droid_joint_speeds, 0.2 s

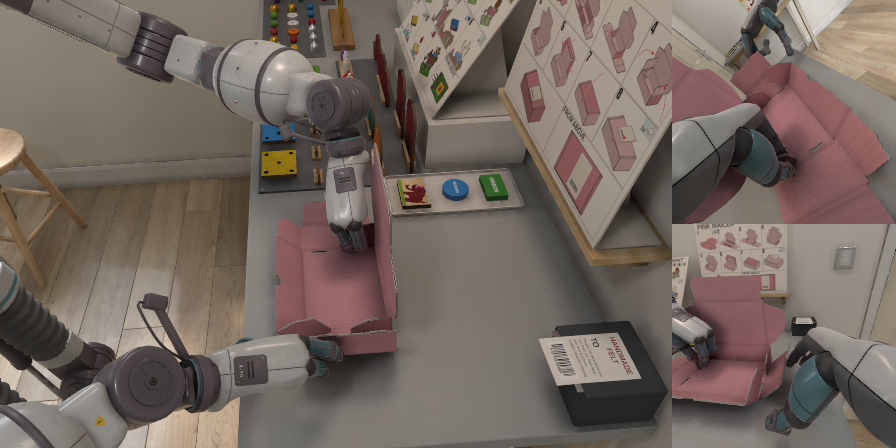R joints 15 60 -44 123 -5 -32 99, 518 -168 65, 26 55 -79, 96 -14 22, 59, tips 22 4 153, 21 113 154, 9 55 93. L joints 43 35 -47 96 67 -68 -55, 618 95 23, 16 8 -98, 0 100 8, 0, tips 23 -43 154, 26 -60 153, 9 -55 79. Torso joints 553. Base. Camera 554 -675 775, 3 74 -67, 100 -7 -2

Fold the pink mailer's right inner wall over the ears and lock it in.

[-0.45, -0.47, 0.26, 0.18, -1.07, -0.60, 0.13, 0.51, 0.000, 0.000, 0.000, -0.002, -0.005, 0.003, 0.000, 0.000, 0.000, 0.01, 0.00, 0.00, 0.01, 0.00, -0.01, 0.01, 1.00, 0.000, 0.000, 0.000, 0.000, 0.000, 0.000, 0.000, 0.000, 0.000, -0.003, 0.000, 0.000, 0.00]
